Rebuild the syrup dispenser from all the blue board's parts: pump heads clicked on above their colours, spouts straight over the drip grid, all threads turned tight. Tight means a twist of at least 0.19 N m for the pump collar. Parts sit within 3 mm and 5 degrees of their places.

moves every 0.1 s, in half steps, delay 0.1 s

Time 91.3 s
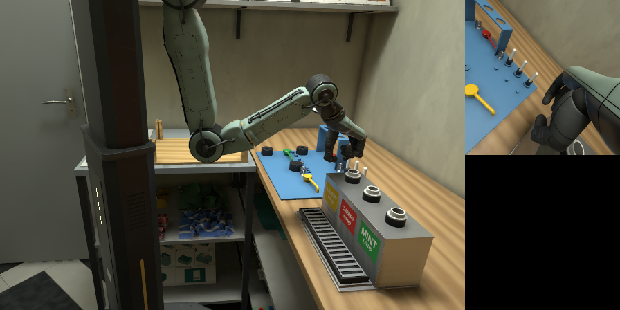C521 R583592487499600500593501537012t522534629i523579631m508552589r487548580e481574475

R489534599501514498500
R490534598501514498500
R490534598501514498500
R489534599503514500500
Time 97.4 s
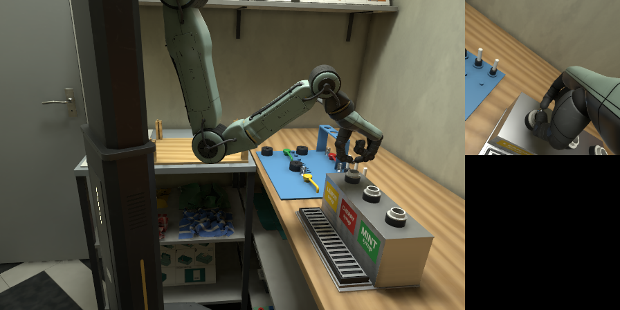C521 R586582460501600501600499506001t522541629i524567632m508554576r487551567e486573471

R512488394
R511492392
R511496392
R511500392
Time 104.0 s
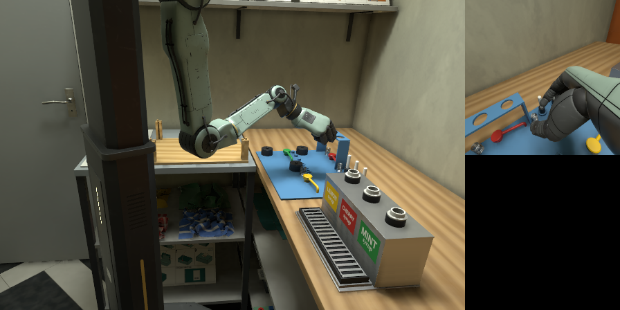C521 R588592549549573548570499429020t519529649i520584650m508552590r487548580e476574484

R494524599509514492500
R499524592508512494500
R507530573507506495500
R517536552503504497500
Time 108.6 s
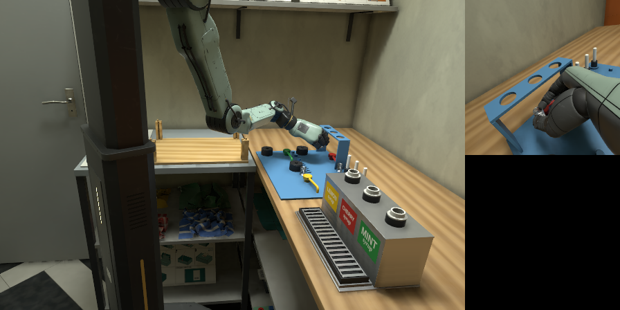C521 R597608584560565547561500421004t519539648i521574649m508552579r487550570e492565510

R476462475m500501498r500501498
R486452463
R493444445498500499500
R496440429497498497500
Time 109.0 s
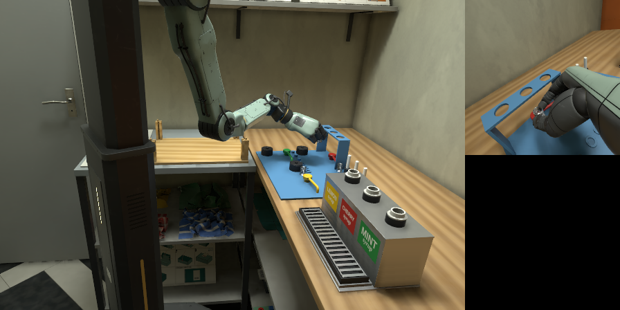C521 R592599578560565547561500421005t519539648i521574649m508553576r487551568e487569503

R496442417497498495500
R494446412497498495500m500501499r500501499
R494450410494496495500
R494452407494496495500
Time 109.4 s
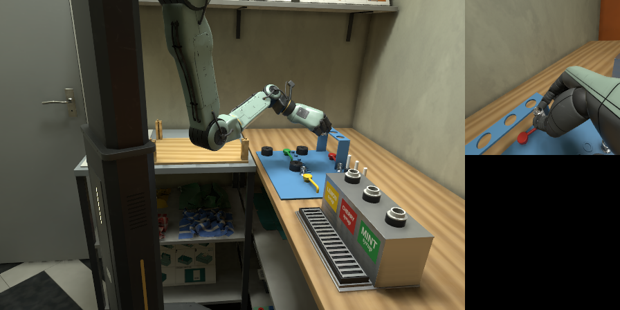C521 R590586560561565546563497422005t519539648i521574649m508553576r487551568e480573491

R494454407495498493500
R494454407495498493500
R493458404494498495500
R493460404492498494500
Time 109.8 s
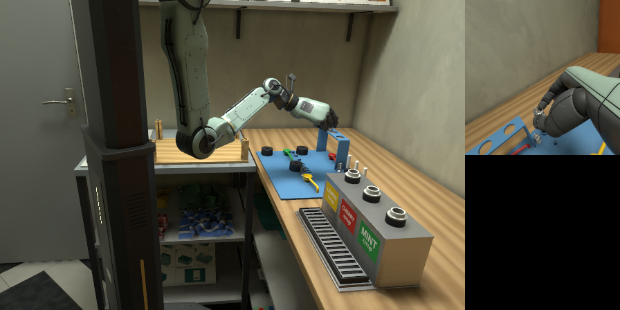C521 R589577542562564546565491424005t519539648i521574649m508554575r486552567e472574480

R493462404494496492500
R493464404495496493500
R492466403494498495500
R492470403492498494500
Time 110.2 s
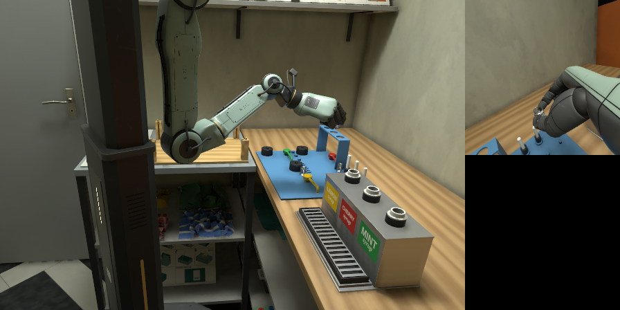C521 R587567518563564545567485428005t519539648i521574649m508554575r486552567e462574473

R492476406494498492500
R493480411495498493500
R493484417497498495500
R495490418495500496500
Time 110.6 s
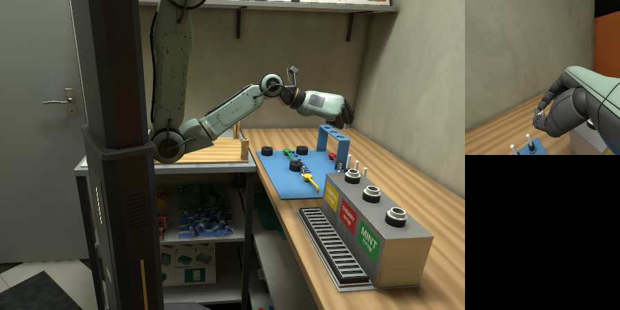C521 R586561497564563544569479430005t519539648i521574649m508554575r486552567e452573472

R495496418495500496500
R493500420497498495500
R493512420495498496500
R492524421495500496500
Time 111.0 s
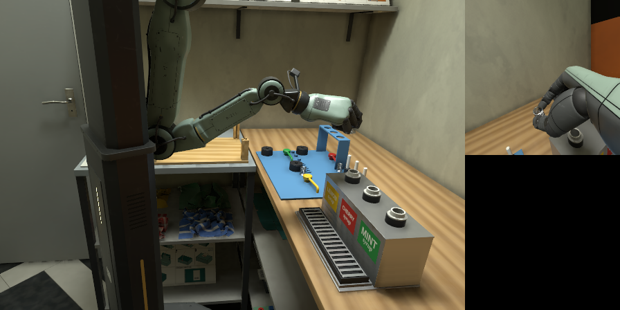C521 R585560481565562543569475432005t519539648i521574649m508554575r486552567e447573477

R494538428495500496500t503515496
R496554445495500496500
R496560463497500497500
R497552482498500499500
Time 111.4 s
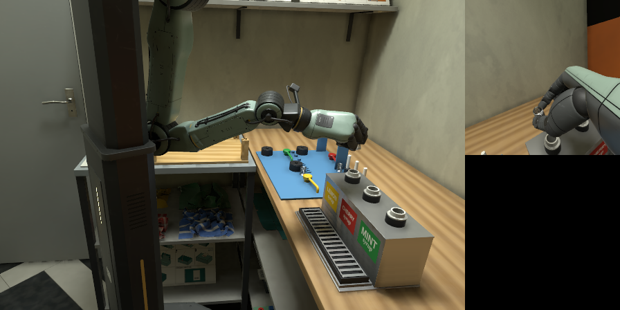C521 R583568463566562543569470434005t520539648i521574649m508554575r486552567e446572483

R498536493498500499500
R501516498
R500504500
hold
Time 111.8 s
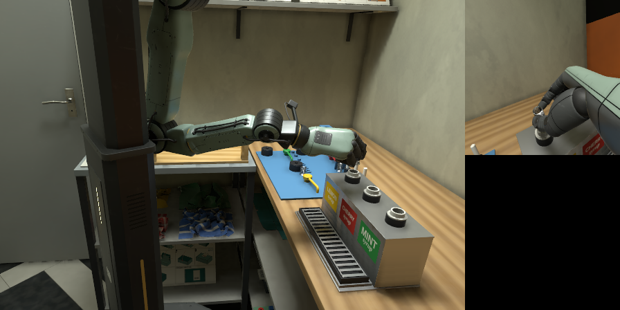C521 R583576460567561542569469435005t520540649i521574649m508554575r486552567e445572485

hold
R498514499498500499500
R498530499
R497528500
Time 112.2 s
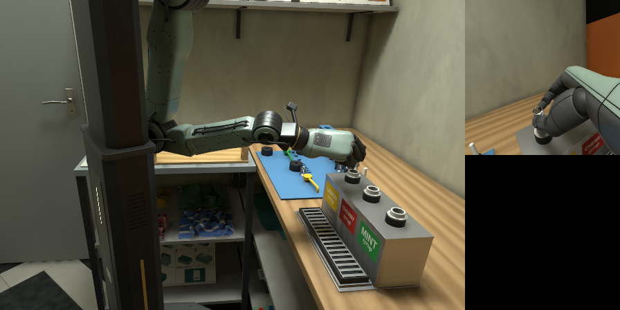C521 R583577460567561542569468435005t520540649i521574649m508554575r486552567e444572485

R497518500
R499508502502500501500
R499502502505500504500
R499500502503500505500
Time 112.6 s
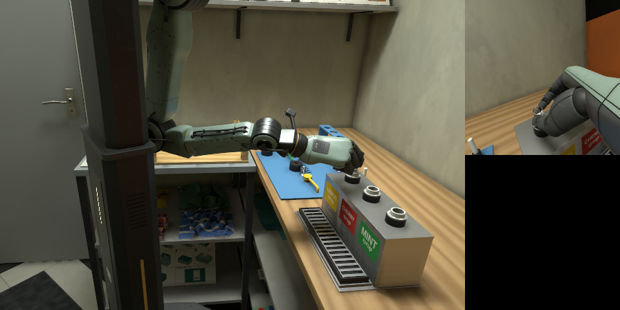C521 R582582461567561542569469435005t520540649i521574649m508554575r486552567e443571485

R499500502503500505500
R500498500505500507500
R503500497508500509500
R503500497510500510500
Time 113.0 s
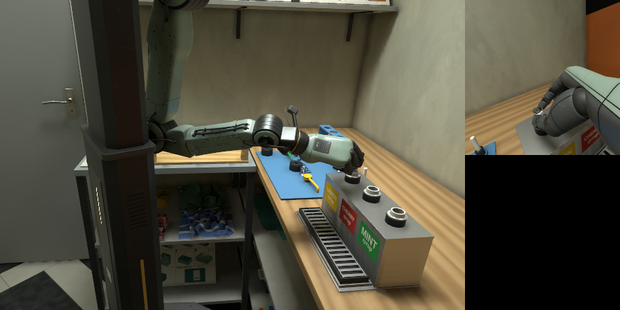C521 R582582461564563545571475434005t520540649i521574650m508554575r486552567e444572485

R503500497510500510500
R503500497510500510500
R503500497510500510500
R504500495508500509500
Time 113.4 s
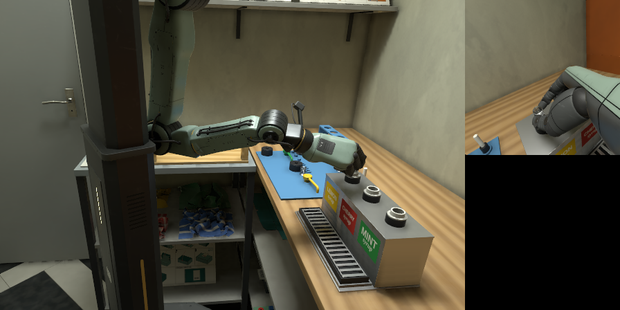C521 R583582460559564550572486432005t520540649i521574650m508554575r486552567e448573484

R504502495508500509500
R505506497510498510500
R505508497510498510500
R503506497505500507500
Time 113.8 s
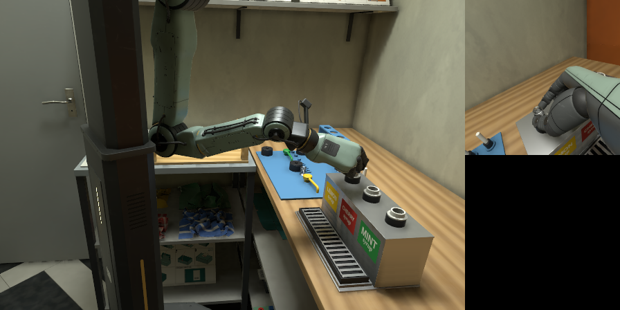C521 R583583460554564555573496432005t520540649i521574650m508554575r486552567e453573482

hold
hold
hold
Rt500507498i501493498
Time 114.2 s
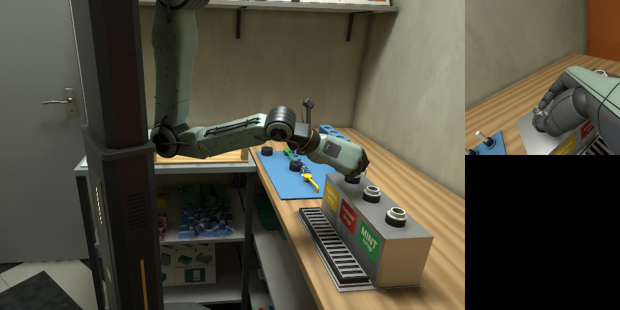C521 R583584459553565555573499432005t520540649i521574650m508554575r486552567e454574482

R500502500t500501500i500499500
Rt500499500i500501500
R500504500
Rt500499500i500501500
R500502500i500501500
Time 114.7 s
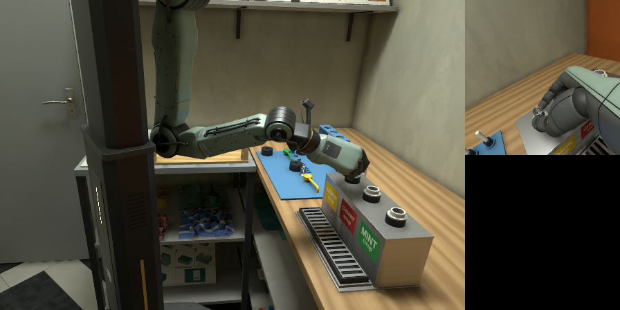C521 R583584459553565555573499432008t520538649i521576650m508554575r486552567e454574482

R500500500t500495500i499505500m500500501r500500501
R500496500t500492500i499507500m500499506r500498506
R500484500m500499507
R500474500i500503500m500500507r500499506
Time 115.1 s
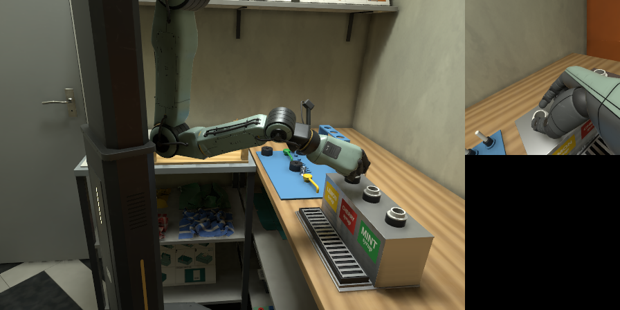C521 R583584459553565555573499432014t520534649i520580650m508554577r487551568e454574482

R500480500m499501505r500499507
Ri500499500m499501505r500499506
Rm500500503r500499505
Rm500500503
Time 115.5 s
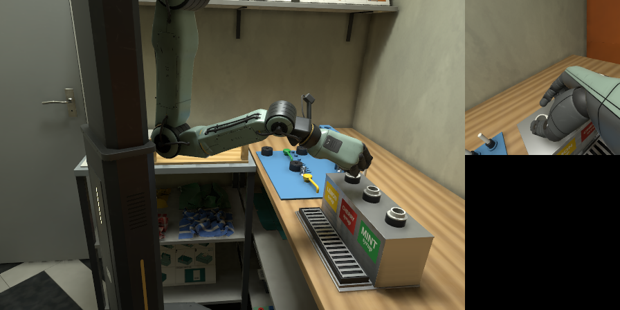C521 R583580459553565555573499432020t520529649i520584650m508553585r487549577e455574481

Rm500499504
Rt500496501i500506502m500499508
Rt499483502i502519503m499504526
Rt500472501i505531501m497530550
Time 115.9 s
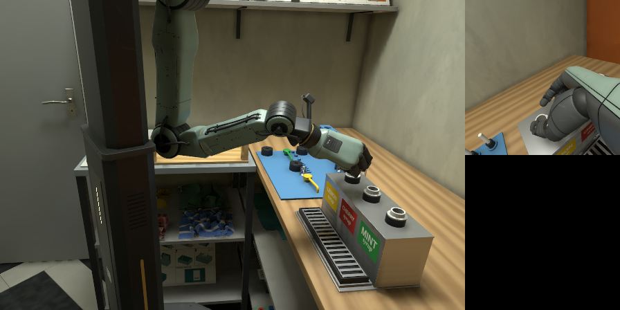C521 R583580459553565555573499432023t520527649i520587651m508552592r487549579e455574481

Rt501468499i508534498m497563553
Rt501472497i507524497m500561535
Rt500483497i506512498m503541513
Ri503504499m503521501
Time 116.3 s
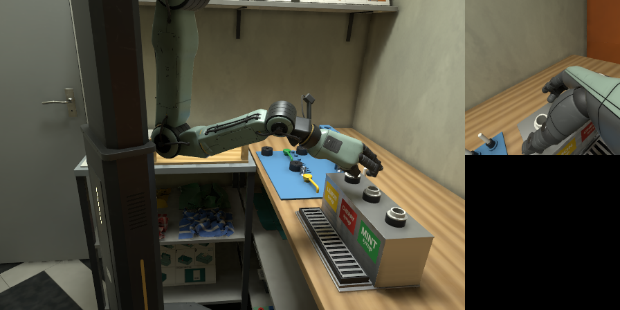C521 R583580459553565555573499432107t520492649i528624650m506612650r487549579e455574481

hold
hold
R497490523499498502500t500501500i500496501m500499499
R492484548493496505500t500505501i500492501m500494500
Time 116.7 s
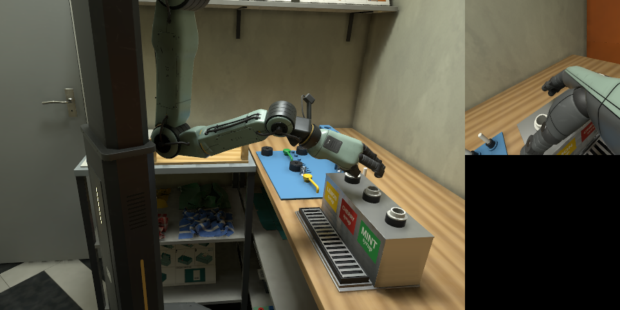C521 R583580460552565555573499432115t519487648i530626649m508626650r487549579e455574481

R489498571487492510500t500508501i500490501m500491500
R486514587484486513500t500510501i500490500m500490500
R486522589480484515500t500511501i501490500m500489500
R487526585477484515500t500511500i501490500m500489500
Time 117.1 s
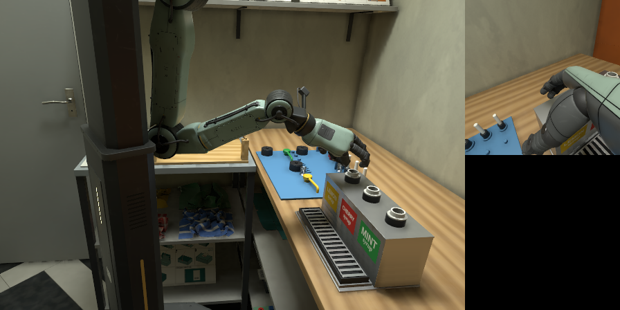C521 R580581476543574551578498438098t520497649i530613650m508615650r487549579e452573479

R488530584477482515500t500511500i500490500m500489500
R488532584476480517500t500510500i500490500m500489500
R488532584475480515500t500509500i500490500m500489500
R490530582476482514500t500510500i500490500m500489500
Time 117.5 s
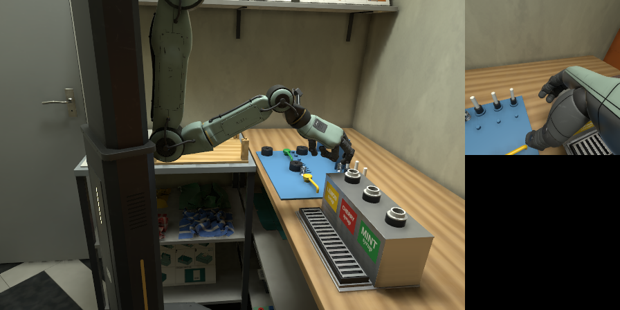C521 R577589495527587540586497449072t520510649i531600650m508601650r487549579e453574474

R487534582473482514500t500509500i500489500m500489500
R487536585471480513500t500509500i500489500m500489500
R486540589471480513500t500509500i500494500m500489500
R487542595473480511500t500510500i500494500m500495500
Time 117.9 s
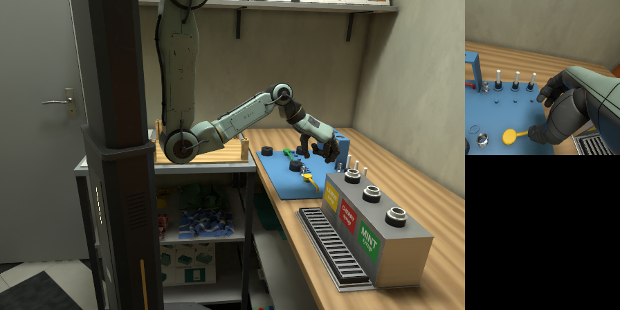C521 R573597513514596523593495462048t520520649i531587650m508588650r487549579e461574473

R485542594472482508500t500500499i500497499
R486540587475484508500t500507499i499492499m500496499r500500499
R488534575482488506500t500501500i500498500m500498500r500499500
R490528556489492504500t500504500
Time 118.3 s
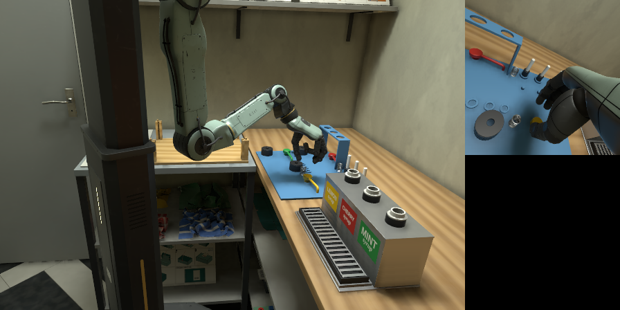C521 R570606532506600503597495475035t520527648i530581650m508582650r487549579e471575479

R492518535493494502500t500502500i501500500m500499500r500500501
R496508515i500501500m501500500
hold
Rm500501500
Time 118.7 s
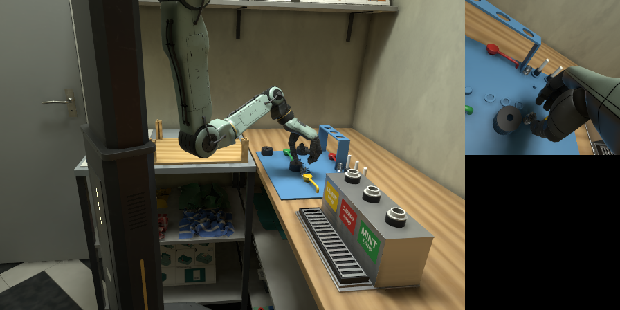C521 R568610538505600498598495478032t520530648i531581650m508581650r487548580e475574483

hold
R502506501
R502520501502500501500
R503532500
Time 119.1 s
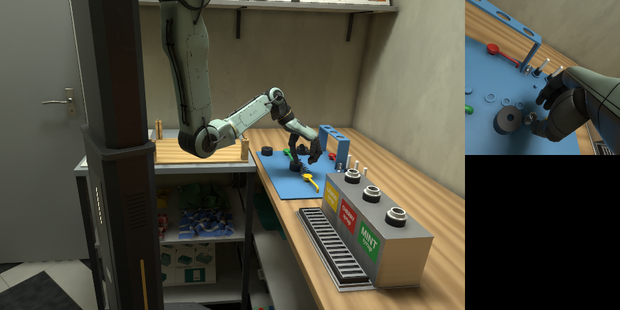C521 R568611538505600499598495479033t520530648i531582650m508582650r487548580e475574483

R503532500
R500528500
R500522500
R498514499
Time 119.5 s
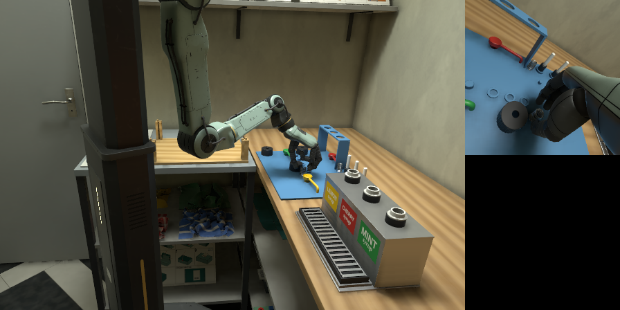C521 R569618538504600499598496478033t520530648i531582650m508582650r487548580e474574482

R498506499
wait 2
Ri500499500m500499500
Rt500504500i500495500m500495500
hold
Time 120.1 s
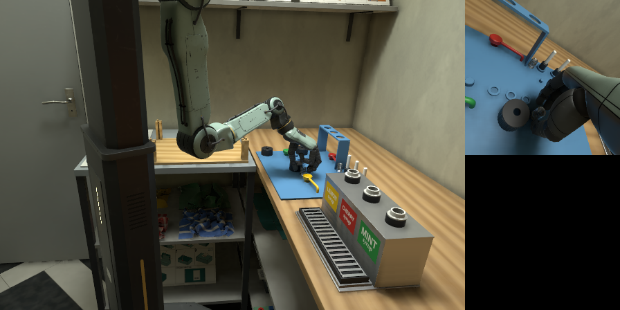C521 R569619538504600499598495478033t520530648i531582650m508582650r487548580e474574482

Rt499504500i500495500m500495500
Rt499504500i500495500m500495500
Ri500495500m500495500
Rt500504500i500494500m500495500
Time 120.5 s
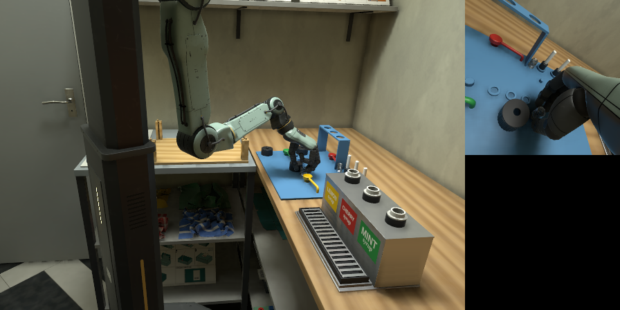C521 R569619538504600499598495478022t519535648i531576650m508576650r487548580e474574482

Rt500504500i500494500m500495500
Rt500504500i500494500m500495500
Rt500502499i500498499m500499499
Rt501509498i499496498m500497498r500500497
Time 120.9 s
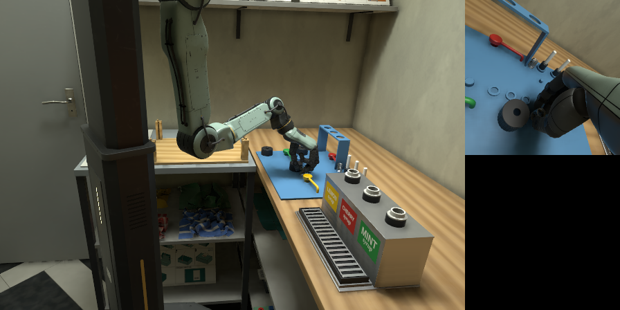C521 R569619538505600499598495478015t519537649i531570651m508571651r487548580e474574482

Rt502516495i498493497m500494496r500500496
Rt502518495i498492497m500492497
R500488500t502518495i498490497m499491497r500500496
R500472500
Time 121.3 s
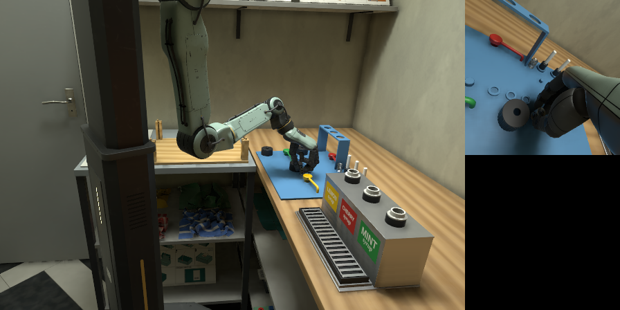C521 R569619538504600499598495478012t519539648i531570650m508570649r487549576e474574482

R502454494r500500497
R502444481m500492496r500501497
R507436459498500499500
R511434436498500496500r500501497
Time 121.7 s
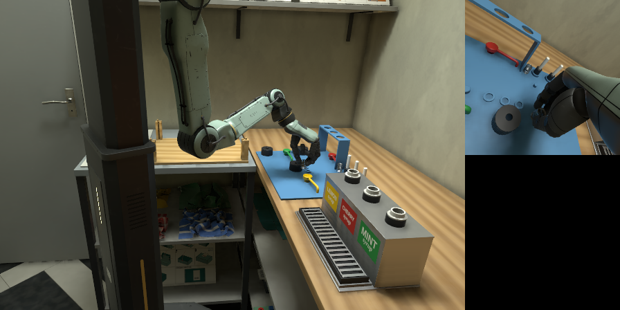C521 R569610536505600500598495478012t519539649i531570650m507570650r487549573e474574482

R512436422499500494500
R512442416499500494500r500501497
R513450412497500495500
R514454411497500495500
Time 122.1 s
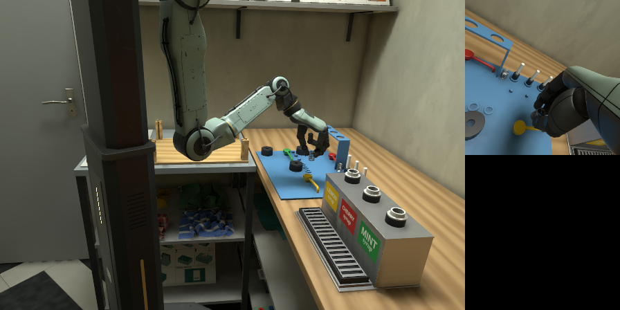C521 R572595520508600500597492479012t519539649i531570650m508570650r487550570e471575478

R514458408498502493500r500501499
R513460405496502492500
R513462405496500492500
R515466403496500492500
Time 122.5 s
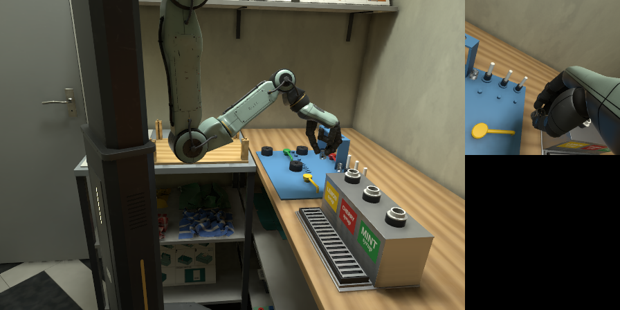C521 R575586499513599498597487479012t519539649i531570650m508570650r487551568e467575476

R515468403496502492500
R516470405496502492500
R515472403496500492500
R515472403496500492500
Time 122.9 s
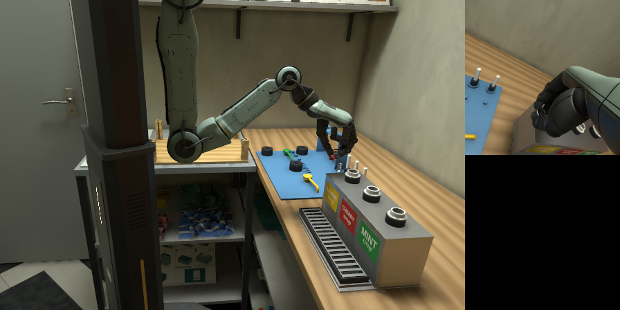C521 R578578478519598497596481479012t519539649i531570650m508570650r487551568e466575475

R514474401498502493500
R514478401498502493500
R516480402496500492500
R516482402496500492500
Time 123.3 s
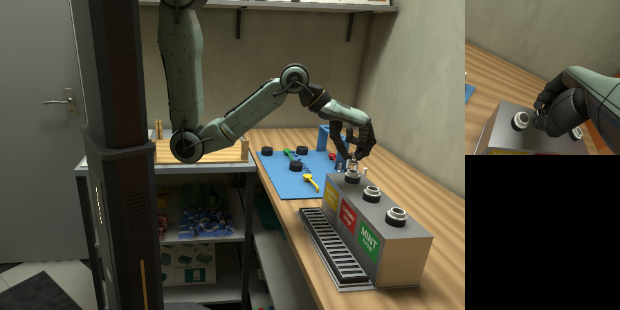C521 R582573456524597496595475479012t519539649i531570650m508570650r487551568e470575475

R516486399496502492500
R514490398498502493500
R514492398498502493500
R516498399497502495500
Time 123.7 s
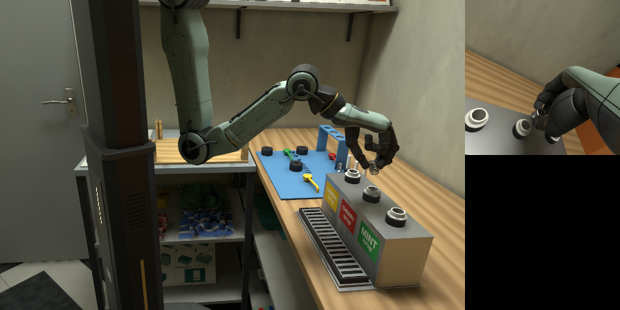C521 R586569433530595495593470480012t519539649i531570650m508570650r487551568e477574470

R514512411498500496500
R511522424498500496500
R507528447
R503530471497502497500
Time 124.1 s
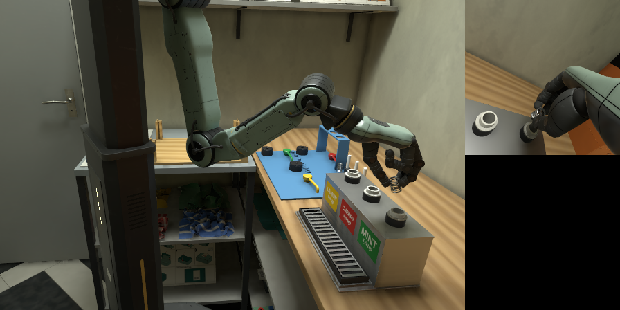C521 R589572413533594494592466480012t519539649i531570650m508570650r487551568e483573463

R500522490
Rt501516495m500494497
Rt500512496i499493497m500496498
hold
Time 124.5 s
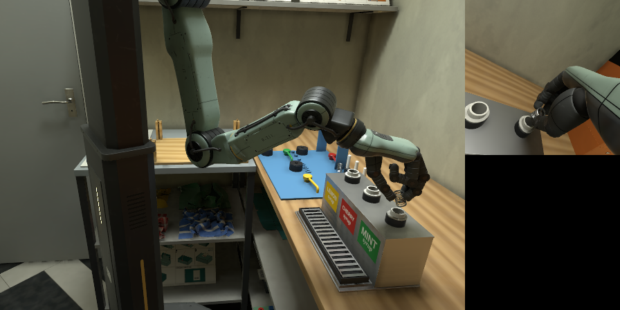C521 R589576409534594493592465480012t519539649i531570650m508570650r487551568e482573463

R500502500m500495498
R502510501502500501500t502512497m500494498
R500520503505498504500
R500520503503498505500
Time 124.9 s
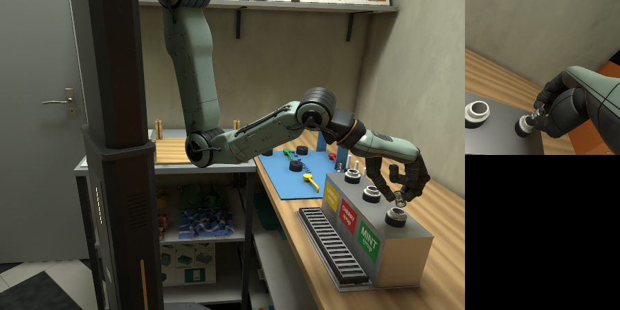C521 R589577409534594493592466480012t518539648i531569650m508571650r487551568e482573463

R500512500502500504500
R500506500502500504500
R497502500501500506500
R499502502501500508500
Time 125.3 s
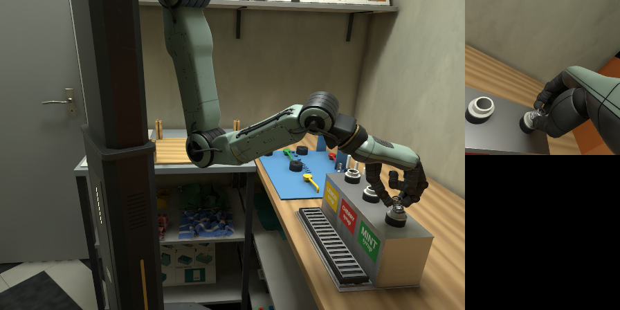C521 R589580409531595496593469480012t519538648i531569650m508571650r487551568e483573462

R502500501502500510500
R504498498502500510500
R505500497503500513500
R507500498503500515500
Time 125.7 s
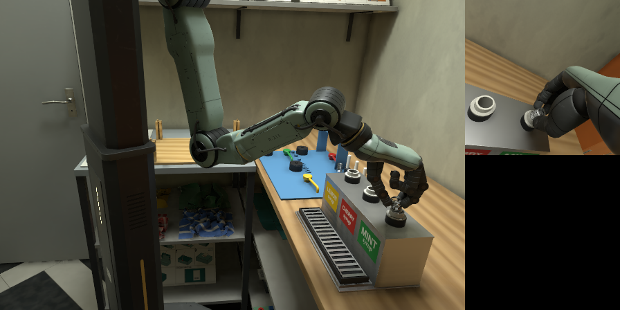C521 R589580409524597497595476479013t519538648i531569650m508571650r487551568e486572460

R507500501503500518500
R507500501504500517500
R507500498503500515500
R507504498503500515500
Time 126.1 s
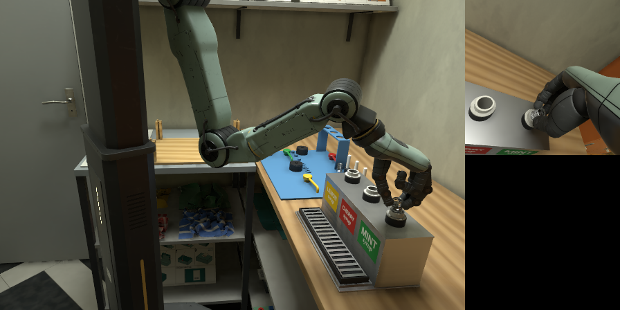C521 R590581409512599499597488479013t519538648i531569650m508571650r487551568e493569456

R510506498503500515500t503513496
R507504498502500510500
hold
hold
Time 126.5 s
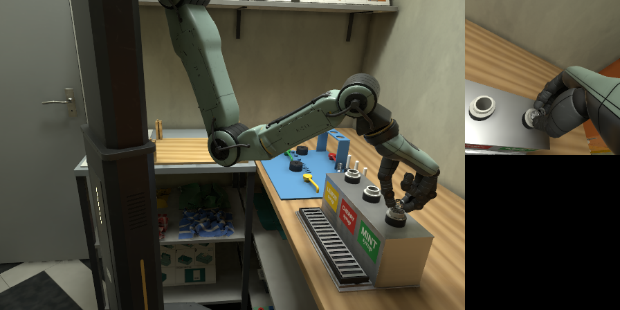C521 R591582409501600502598499479012t520539648i531570650m508570650r487551568e499567453

hold
R499500502
hold
hold
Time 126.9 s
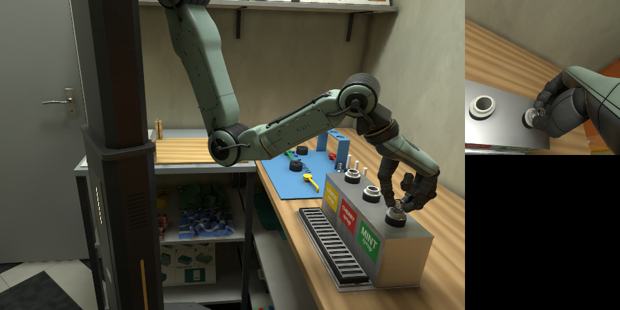C521 R591582409502600502598499479012t520539648i531570650m508570650r487551568e499567453

R500500503
hold
hold
R500500500t502510497i499494498
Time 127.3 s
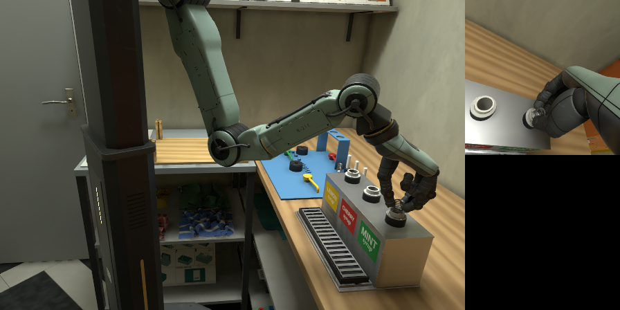C521 R591582409502600502598499479012t520539648i531570650m508570650r487551568e499567453

R500502500t501504499i499497499m500498499
R500504500t500499500i500501500m500501500
hold
R500502500i500501500m500501500
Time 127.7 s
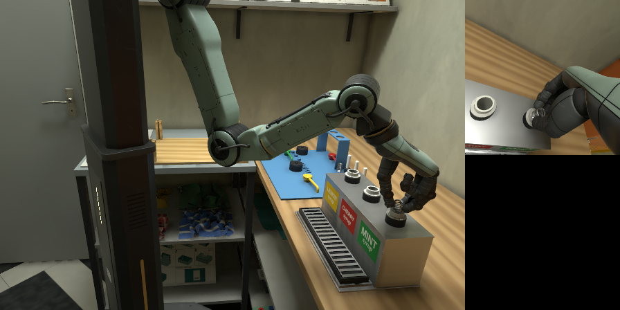C521 R591582409502600502598499479014t520537648i531570650m508571650r487551568e498567453

Rt500499500i500501500m500501500
Rt500498500i500502500m500503500
R500496503t500494500i500508500m500508500r500499502
R502484517t500494500m500508500r500498506
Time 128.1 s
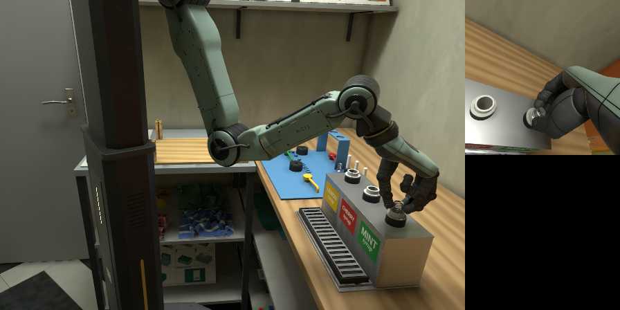C521 R591583409502600502598499479017t520536648i531572650m508573650r487551568e498567453

R505476535t500496500r500497508
R509484564t500499500i499502500r500498508
R513496588t500501500r500499506
R516504601
